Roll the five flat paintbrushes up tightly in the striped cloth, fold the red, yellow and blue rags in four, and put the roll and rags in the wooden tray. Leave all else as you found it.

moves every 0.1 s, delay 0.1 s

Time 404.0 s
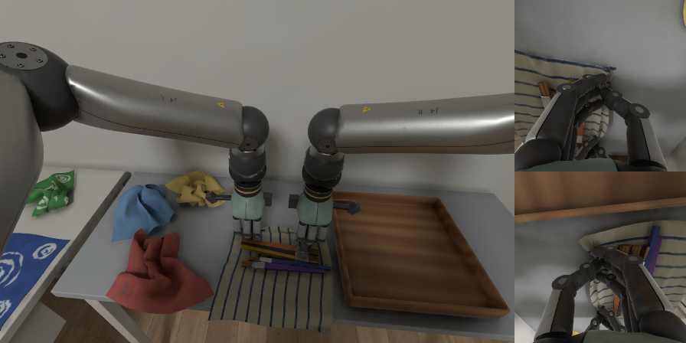C541 R533634344499600497492497400000t500494644i523497644m500508648r477497644e592533309 L498633349500600499508501600000t500508645i523502645m500493647r477501645e436530322

Li500502499
Rt500511495 L499502499t500487494
hold
hold
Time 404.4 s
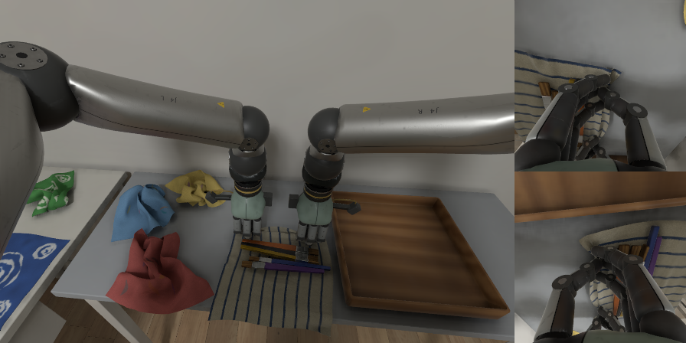C541 R533634344499600497492497400000t500495644i523497644m500509648r477496644e591533309 L498633349500600499508501600000t500504644i523505643m500492648r477504644e436530322

hold
hold
hold
hold
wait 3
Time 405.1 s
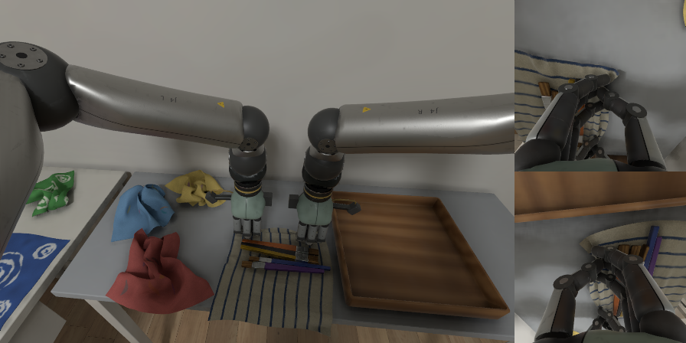C541 R533634344499600497492497400000t500497643i523497644m500508648r477496644e591533309 L498633349500600499508501600000t500503644i523505643m500492648r477504643e436530322

hold
R501502499
R501501500 L499501499
R501500502 L499500499
R501499503 L500499499
R501496501r500499500 L500496498
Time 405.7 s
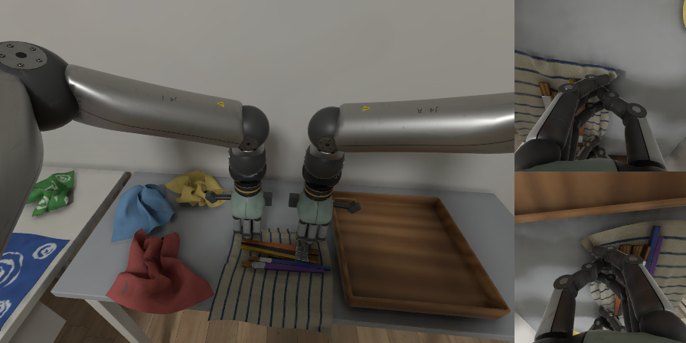C541 R533633345499600497492496400000t500497643i523497644m500509649r477496644e591533309 L497633349500600499508501600000t500503644i523505643m500491648r477504643e436530322

R500493498501500499500 L499494496
R499492495 L499493494m500513495
R499493493501499500500t500509496 L499493492501500500500
R499493493 L499493493
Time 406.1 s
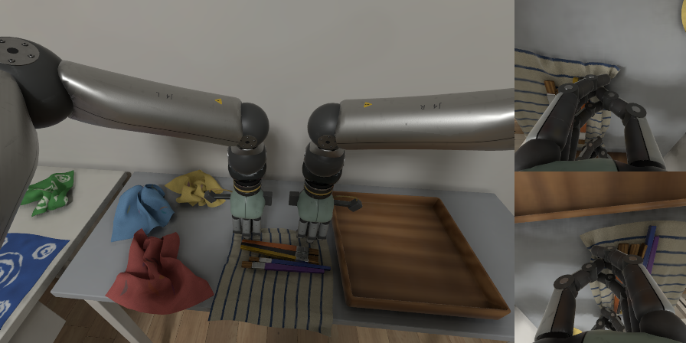C541 R533631344500600497492497400000t500498643i523497644m500509649r477496644e591531308 L497631347500600499508501600000t500502643i523505643m500490649r477504643e435529321

R499493493501500500500i500499500 L499494493
R500494493t500496502i500507503m500494498r500508503 L499494493
R500494492501500500500 L499493493t500503501i500492503m500507498r500492503
R500494493m500494497r500507502 L499494493
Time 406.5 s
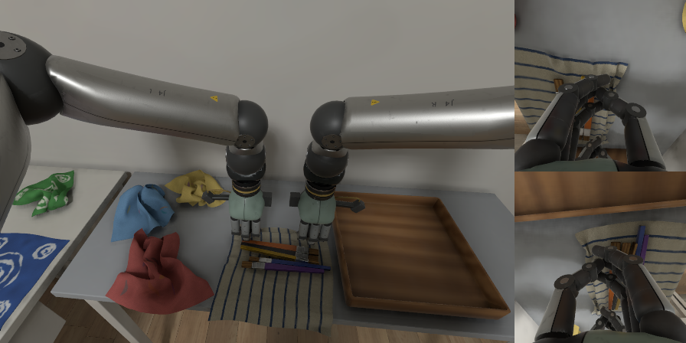C541 R533629342500600499492499400000t500496644i523499645m500509649r477499645e593530307 L497628344500600500508500600000t500502643i523505643m500490649r477504643e434527320

R499494492501500499500t500499500 L499494493t500501500m500507497r500494502
R499494492i500501500 L499494493i500498501r500498501
R499494493t500501500 L499494492i500499500
R499494493t500502500m500495498r500499500e501492497 L499494492t500499500m500505498
